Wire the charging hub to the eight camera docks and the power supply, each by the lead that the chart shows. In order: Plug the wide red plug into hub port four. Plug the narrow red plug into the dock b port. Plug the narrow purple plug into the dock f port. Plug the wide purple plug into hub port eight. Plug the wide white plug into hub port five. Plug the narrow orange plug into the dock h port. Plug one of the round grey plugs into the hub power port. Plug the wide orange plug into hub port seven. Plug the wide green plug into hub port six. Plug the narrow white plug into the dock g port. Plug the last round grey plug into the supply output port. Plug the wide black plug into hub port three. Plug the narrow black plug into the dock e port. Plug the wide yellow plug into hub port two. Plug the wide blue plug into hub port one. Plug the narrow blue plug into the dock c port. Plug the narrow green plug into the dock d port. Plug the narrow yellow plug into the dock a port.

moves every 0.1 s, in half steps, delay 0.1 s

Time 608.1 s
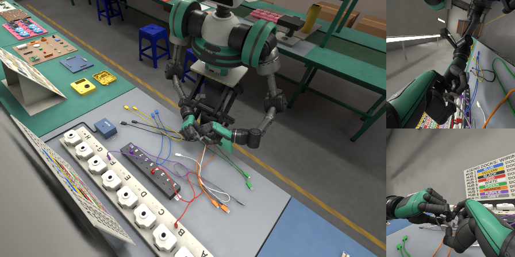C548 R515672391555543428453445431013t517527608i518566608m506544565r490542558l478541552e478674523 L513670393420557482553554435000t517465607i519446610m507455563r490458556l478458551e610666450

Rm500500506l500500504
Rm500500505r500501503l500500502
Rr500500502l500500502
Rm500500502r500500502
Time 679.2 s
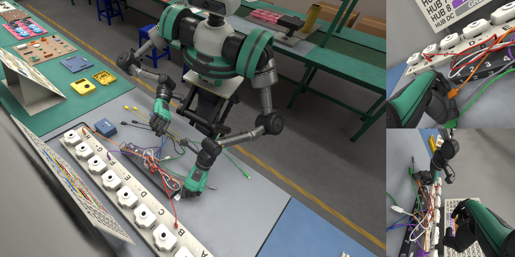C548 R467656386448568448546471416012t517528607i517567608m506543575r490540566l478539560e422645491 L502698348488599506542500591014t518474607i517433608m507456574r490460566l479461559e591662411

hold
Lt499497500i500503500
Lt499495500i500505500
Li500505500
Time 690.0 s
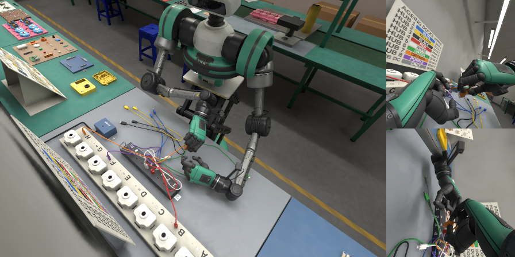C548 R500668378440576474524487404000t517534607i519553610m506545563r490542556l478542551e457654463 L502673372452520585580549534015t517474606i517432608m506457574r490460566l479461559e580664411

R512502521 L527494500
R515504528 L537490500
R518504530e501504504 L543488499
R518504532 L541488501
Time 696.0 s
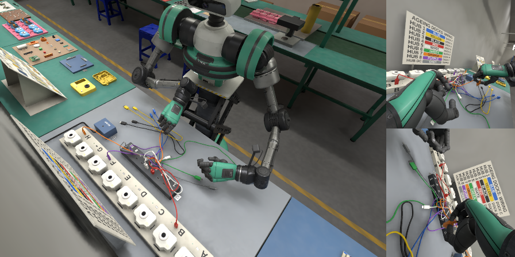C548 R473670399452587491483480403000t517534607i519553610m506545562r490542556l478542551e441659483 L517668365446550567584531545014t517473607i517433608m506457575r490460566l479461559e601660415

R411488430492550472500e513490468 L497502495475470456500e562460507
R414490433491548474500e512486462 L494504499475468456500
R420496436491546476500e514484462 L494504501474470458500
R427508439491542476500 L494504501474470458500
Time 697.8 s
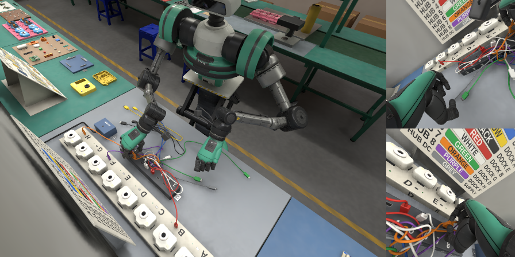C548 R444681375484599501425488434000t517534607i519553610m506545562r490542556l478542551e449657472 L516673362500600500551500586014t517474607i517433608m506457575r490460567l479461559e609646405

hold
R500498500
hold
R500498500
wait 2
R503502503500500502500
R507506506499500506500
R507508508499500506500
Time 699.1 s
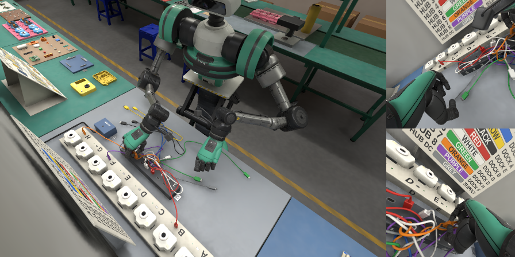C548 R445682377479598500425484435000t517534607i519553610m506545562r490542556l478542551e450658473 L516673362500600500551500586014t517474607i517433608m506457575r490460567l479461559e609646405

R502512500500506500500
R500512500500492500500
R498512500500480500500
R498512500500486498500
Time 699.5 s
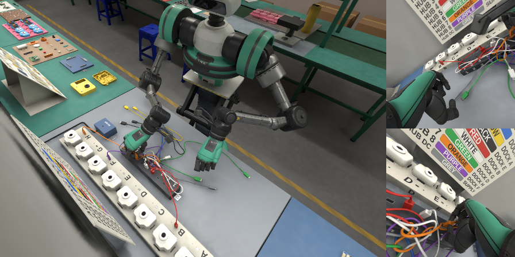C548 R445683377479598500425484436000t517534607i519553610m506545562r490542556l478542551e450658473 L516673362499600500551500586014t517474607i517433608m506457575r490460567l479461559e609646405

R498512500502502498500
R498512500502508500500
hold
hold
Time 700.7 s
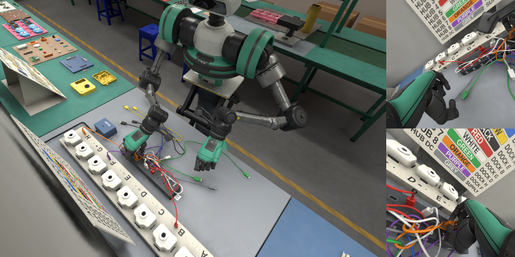C548 R445685376482598497426484434000t516535606i519553610m506545562r490542556l478542551e450660475 L516673362499600500551501586014t517474607i517433608m506457575r490460567l479461559e609646405

hold
R498530502
hold
hold
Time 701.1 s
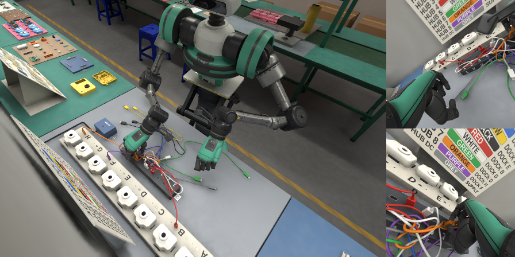C548 R445685376482598496426484434000t516535606i519554610m506545562r490542556l478542551e450660475 L516673362499600500551501586014t517474607i517433608m506457575r490460567l479461559e609646405

hold
R496516501500502490500e495500505
R496506501498506481500e493500505
hold
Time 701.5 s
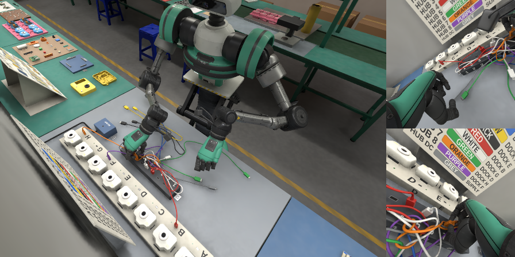C548 R446685376486599496425487435000t516535606i519554610m506545562r490542556l478542551e450660475 L516673362499600500551501586014t517474607i517433608m506457575r490460567l479461559e609646405

R498512502499500494500
R498518502
R498522502500496498500
R498528500
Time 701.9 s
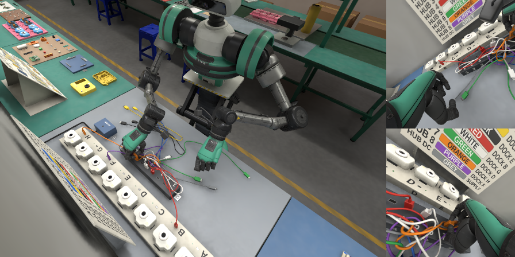C548 R445685376490599495424489436000t516535606i519554610m506545562r490542556l478542550e449660476 L516672362499600500551501586014t517474607i517433608m506457575r490460567l479461559e609646404

R498534500
R498538500
R498542502
R498542502
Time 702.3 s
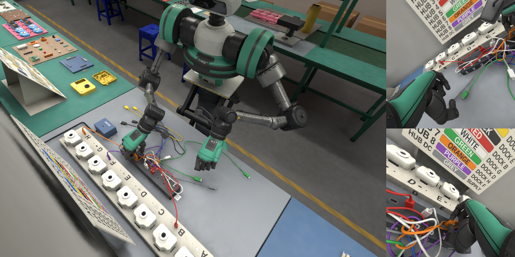C548 R446686376491599493425489435000t515535605i519554610m506545562r490542556l478542550e449660476 L516672363499600499551501586014t517474607i517433608m506457575r490460567l479461559e609646405

hold
R496540501
hold
hold
R498520502502500500500
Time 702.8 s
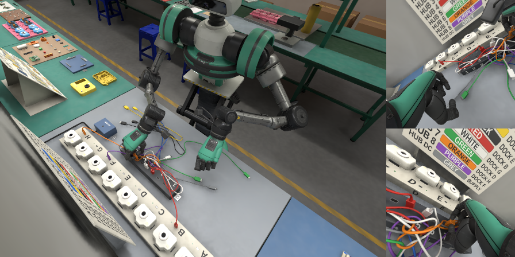C548 R446686376491599493425488435000t515536604i519555610m506545562r490542556l478542550e449660477 L516672363499600500551501586014t517474607i517433608m506457575r490460567l479461559e609646405

R500502500
R500492500500500500500
R500486500i506475479r500501500
R500478500
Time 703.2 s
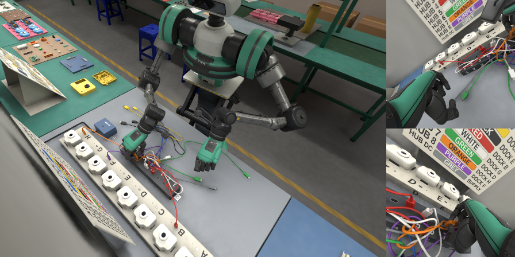C548 R446685376491599494425489435000t515535606i519554611m506545562r490542556l478542550e449660477 L515673362500600500551500586014t517474607i517433608m506457575r490460567l479461559e609647404

R500472500
R500476500
hold
hold
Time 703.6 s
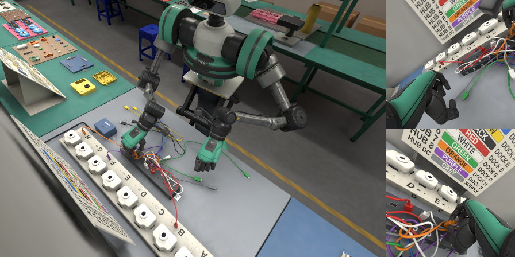C548 R446681376490599493425488435000t515535607i519553611m506545562r490543556l478542550e448660476 L516673362499600500551501586014t517474607i517433608m506457575r490460567l479461559e609646405

hold
hold
hold
R500502502
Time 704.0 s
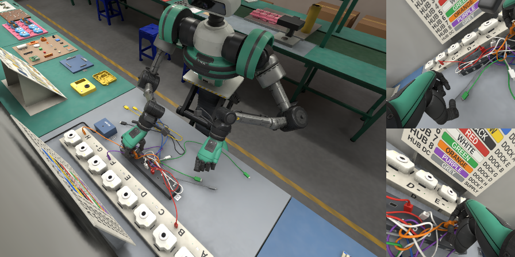C548 R446682376490599493425488435000t515535607i519553611m506545562r490543556l478542550e448660476 L516673362500600500551500586014t517474607i517433608m506457575r490460567l479461559e609646405

hold
R500502500
hold
hold
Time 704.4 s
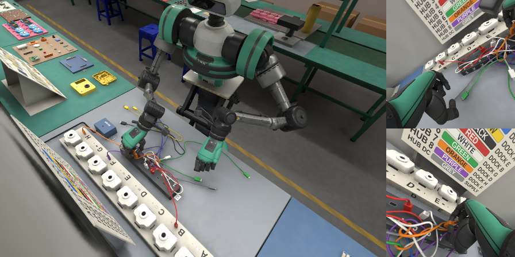C548 R446682376490599493425488435000t515535607i519553611m506545562r490543556l478542550e449660476 L516673362500600500551500586014t517474607i517433608m506457575r490460567l479461559e609646405

hold
hold
hold
hold
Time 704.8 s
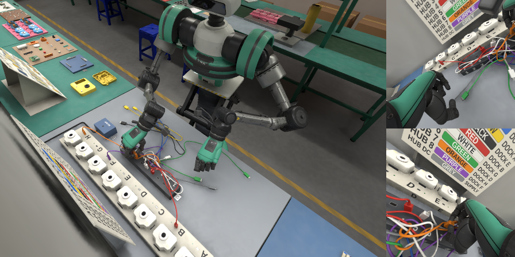C548 R446682376490599493425488435000t515535607i519553611m506545562r490543556l478542550e449660476 L516673362500600500551500586014t517474607i517433608m506457575r490460567l479461559e609646405

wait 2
R502502502501506506500
R502502502499510512500
R502502502499512514500
R502502502499510512500
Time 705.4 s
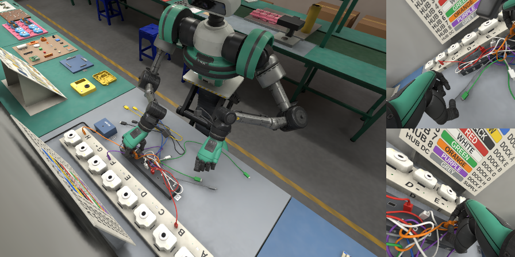C548 R446682376486599494424485437000t515535607i519553611m506545562r490543556l478542550e449660475 L516673362500600500551500586014t517474607i517433608m506457575r490460567l479461559e609646405

R502508500500510508500
R502512500499508504500
R500512500500508500500
R500516502500506500500
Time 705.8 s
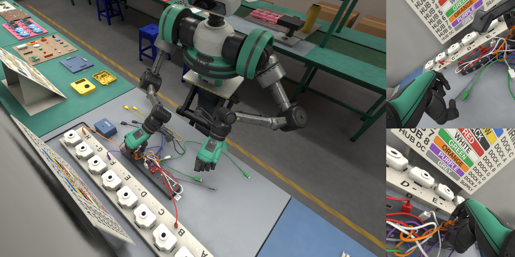C548 R446683376480598494420480443000t515535607i519553611m506545562r490543556l478542550e451660474 L516673362500600500551500586014t517474607i517433608m506457575r490460567l479461559e609646405

R500518502502492500500
R500518502502478498500
R498518502502486498500
R497518503500502498500
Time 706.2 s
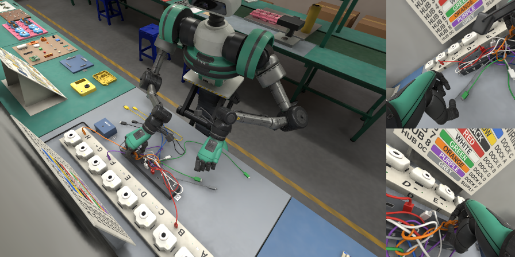C548 R446683376480598493423480439000t515535606i519554611m506545562r490543556l478542550e450660475 L516673362499600500551500586014t517474607i517433608m506457575r490460567l479461559e609646405

R497518503502508500500
hold
hold
hold
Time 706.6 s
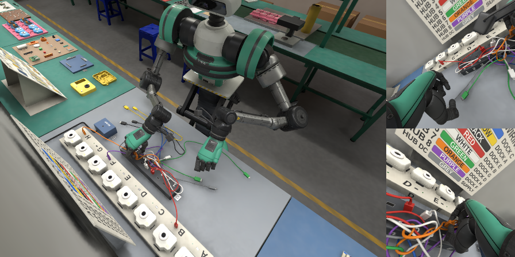C548 R446683376480598493422479440000t515535606i519554611m506545562r490543556l478542550e451660475 L516673362499600500551500586014t517474607i517433608m506457575r490460567l479461559e609646405

hold
R500510502
R500500500500500500500
R500492500
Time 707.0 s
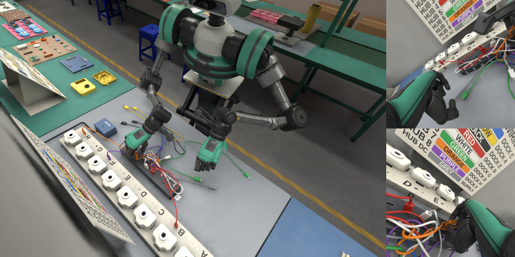C548 R446683376480598493422480440000t515535606i519554611m506545562r490543556l478542550e451660475 L516673362499600500551500586014t517474607i517433608m506457575r490460567l479461559e609647405

R500484502
R502484502
hold
hold
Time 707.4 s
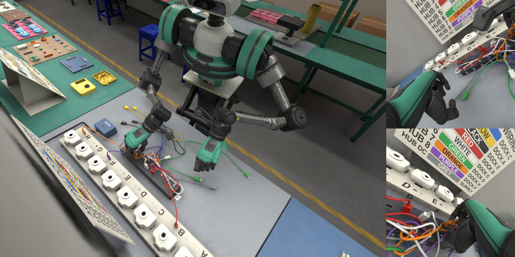C548 R446681376480598493422479440000t515535606i519553611m506545562r490543556l478542550e451660474 L516673362500600500551500586014t517474607i517433608m506457575r490460567l479461559e609646404

hold
hold
R498502500499498496500
R496506499496496491500e487500512
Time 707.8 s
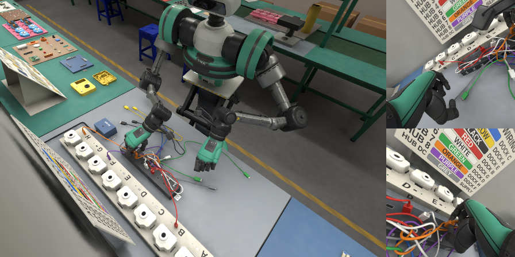C548 R446681376480598493422479440000t515535606i519553611m506545562r490543556l478542550e451660474 L516673362500600500551500586014t517474607i517433608m506457575r490460567l479461559e609646405

R494508501494496489500
R494508501494496489500
R496510501495500493500
R500514500498504498500
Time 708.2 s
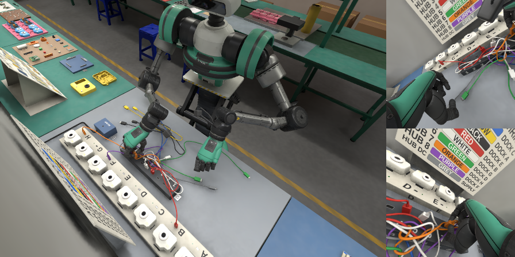C548 R445683376487599489423483439000t515535606i519553611m506545562r490543556l478542550e449660477 L516673362500600500551500586014t517474607i517433608m506457575r490460567l479461559e609646405

R500514500500508500500
R502516500
R500518500502492498500
R500520500502478498500
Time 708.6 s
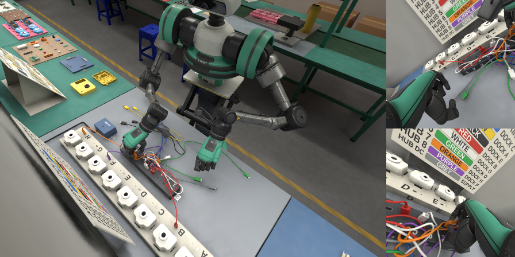C548 R445683376487598488420483442000t515535606i519554611m506545562r490543556l478542550e450661477 L516673362499600500551501586014t517474607i517433608m506457575r490460567l479461559e609646405

R500520500502486498500
R502520500502502500500
R502520500502508500500
hold
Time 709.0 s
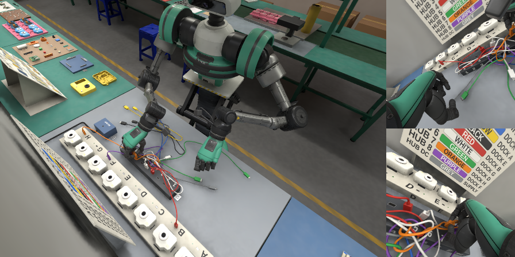C548 R445683376488598487425483437000t515535606i519554611m506545562r490543556l478542550e448661478 L516673362499600500551501586014t517474607i517433608m506457575r490460567l479461559e609646405

hold
hold
R500492500
R500464498
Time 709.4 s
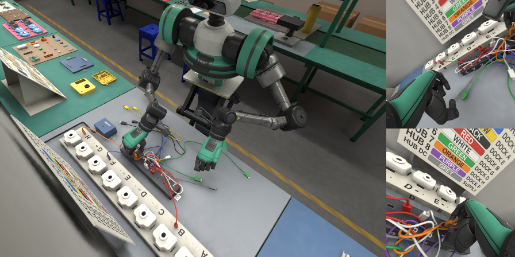C548 R445683376488598487424482438000t515535606i519554611m506545562r490543556l478542550e449661478 L516673362499600500551501586014t517474607i517433608m506457575r490460567l479461559e609646405

R501440494500502500500
R507440495
R516466491
R519500486502500500500
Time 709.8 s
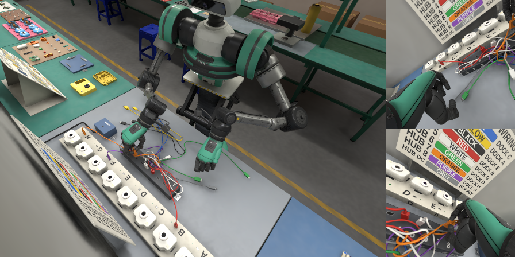C548 R446674375488599488423483438000t515535606i519553611m506545562r490543556l478542550e449659474 L516673362500600500551500586014t517474607i517433608m506457575r490460567l479461559e609646405

R515530487
R506544493
R500544500e497508512
R497532505
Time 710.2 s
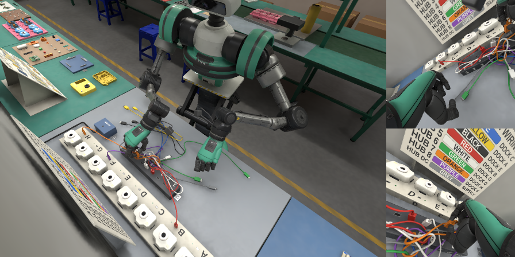C548 R449678373488599489423484438000t515535606i519553611m506545562r490543556l478542550e451659473 L516673362500600500551500586014t517474607i517433608m506457575r490460567l479461559e609646405

R490516508
R487506512
R485500513
R487498512
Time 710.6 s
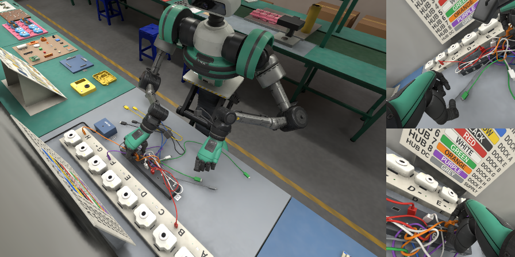C548 R447683375488599489423484438000t515535606i519553611m506545562r490543556l478542550e449660476 L516673362499600500551500586014t517474607i517433608m506457575r490460567l479461559e609647404

R492500509
hold
hold
hold
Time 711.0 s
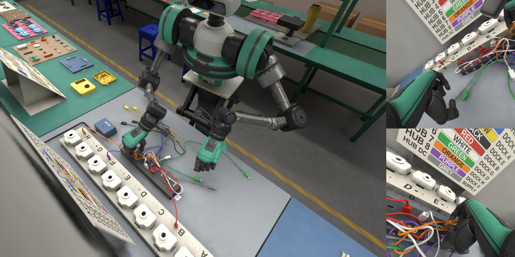C548 R445683376488599489423484438000t515535606i519553611m506545562r490543556l478542550e449661477 L516673362500600500551500586014t517474607i517433608m506457575r490460567l479461559e609647405

R500502500500502502500
R500504500500504502500
R502508500500506502500
R502510500500508500500
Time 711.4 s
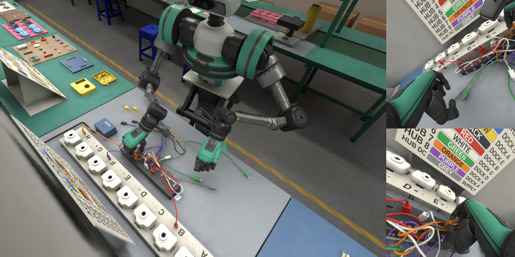C548 R445683376487599489422483440000t515535606i519553611m506545562r490543556l478542550e449661477 L516673362500600500551500586014t517474607i517433608m506457575r490460567l479461559e609647405

R502514502500508500500
R500516500500506500500
R500518500502492500500
R500520500502478500500
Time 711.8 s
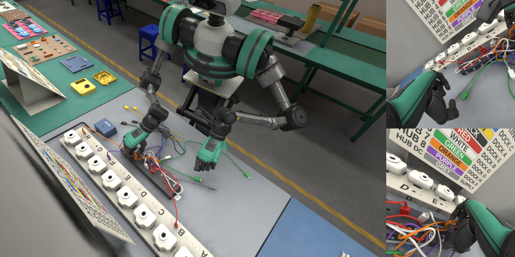C548 R445683376486598488421482442000t515535606i519554611m506545562r490543556l478542550e450661477 L516673362499600500551501586014t517474607i517433608m506457575r490460567l479461559e609646405

R500522500502486498500
R502522500502502498500 L498500498
hold
hold
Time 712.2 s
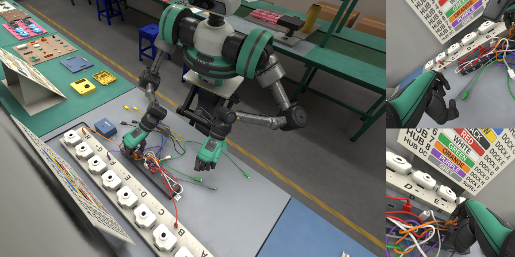C548 R445683376487598487423482439000t515535606i519554611m506545562r490543556l478542550e449661478 L516673362499600500551501586014t517474607i517433608m506457575r490460567l479461559e609647405

hold
hold
hold
hold
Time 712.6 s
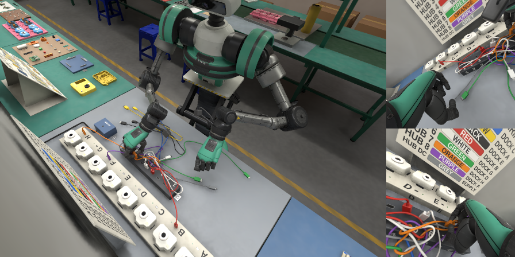C548 R445683376487598487423482439000t515535606i519554611m506545562r490543556l478542550e449661478 L516673362499600500551501586014t517474607i517433608m506457575r490460567l479461559e609647404

hold
hold
hold
R500492500502502500500
